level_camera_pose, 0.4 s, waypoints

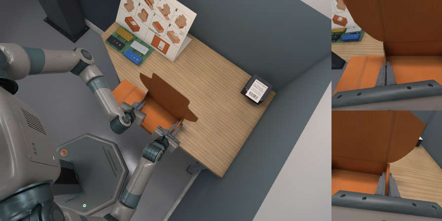R 163 1194 295, 52 57 64, 78 0 -63, 9. L -23 1219 415, 35 70 62, 87 0 -49, 2. Base. Camera 2099, 8 95 29, 100 -8 0
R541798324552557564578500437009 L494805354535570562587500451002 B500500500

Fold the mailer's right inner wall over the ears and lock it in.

R541806324552558563578500437006 L494809354534573559587500451000
